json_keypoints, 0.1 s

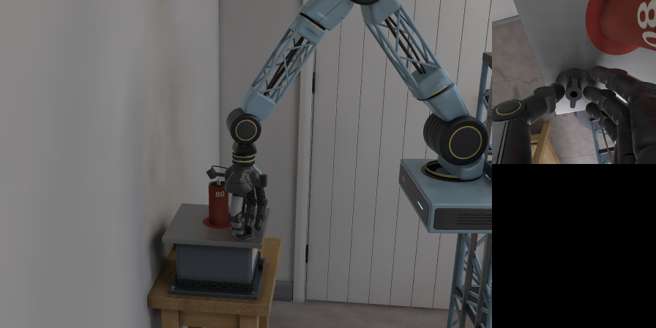R 630 88 205, -1 0 -100, -38 -93 0, 25, tips 0 -25 176, 30 30 178, 0 23 178, -30 31 178. Camera 627 1778 952, 0 -95 -32, -100 0 1
{"arm": {"points": [631.1, 87.9, 324.8, 639.0, 108.9, 204.7, 621.9, 66.7, 204.9], "thumb": [0.0, -25.4, 175.8], "index": [30.3, 30.3, 178.2], "middle": [0.0, 23.4, 177.7], "ring": [-30.3, 30.5, 177.9]}}

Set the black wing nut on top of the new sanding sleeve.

{"arm": {"points": [631.1, 87.9, 324.8, 638.0, 106.2, 204.8, 623.0, 69.4, 204.9], "thumb": [0.0, -24.8, 175.8], "index": [30.3, 30.2, 178.2], "middle": [0.0, 17.4, 176.7], "ring": [-30.3, 30.8, 178.0]}}
